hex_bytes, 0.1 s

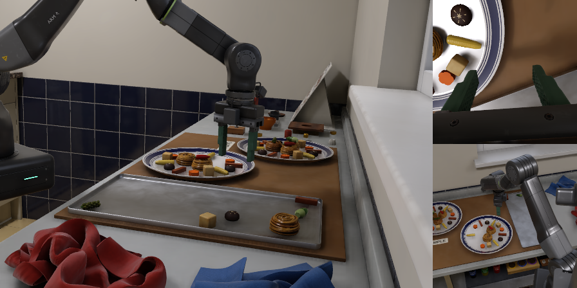R 63 273 1096, 0 100 0, 84 0 -54, 67. Base. Camera 356, 1 22 97, 100 -6 0

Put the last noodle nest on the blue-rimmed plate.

7309057FE7FB7F784963A800800800
